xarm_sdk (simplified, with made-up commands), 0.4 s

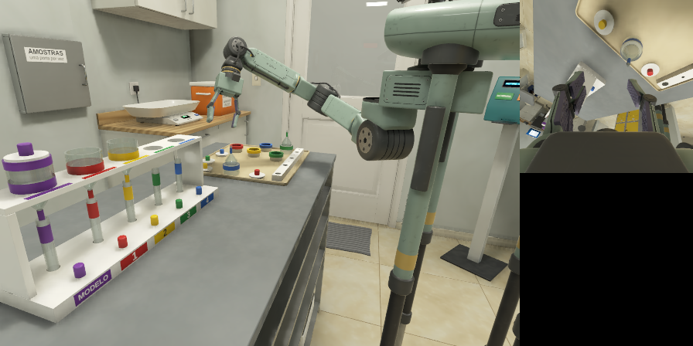R 715 104 189, -13 41 -90, -56 -78 -28, 70. Base. Camera 22 837 343, 56 -77 -32, -80 -59 2
arm.set_servo_cartesian([715.0, 103.9, 189.4, -162.6, 19.3, -29.5])
arm.set_gripper_position(498)
base.move(0.0, 0.0, 0.0)

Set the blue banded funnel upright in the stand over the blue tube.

arm.set_servo_cartesian([722.3, 71.6, 172.9, -169.5, 35.1, -38.2])
base.move(-0.1, -0.1, 0.0)
